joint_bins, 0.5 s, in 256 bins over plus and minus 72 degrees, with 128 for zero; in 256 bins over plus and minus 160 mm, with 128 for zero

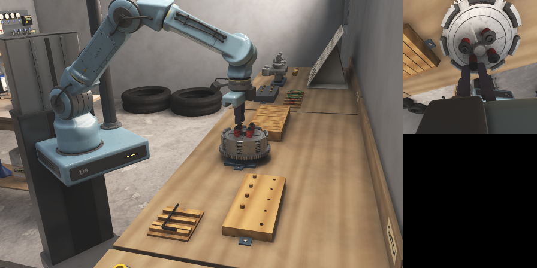R joints -19 41 20 79 -35 73 0, 570 303 114, 0 0 -100, 36 -93 0, 14. Torso joints 482. Base. Camera 1305 -438 460, -73 59 -35, 64 77 -5

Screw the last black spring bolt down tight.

141 131 150 131 111 131 34 49 129 128 128 128
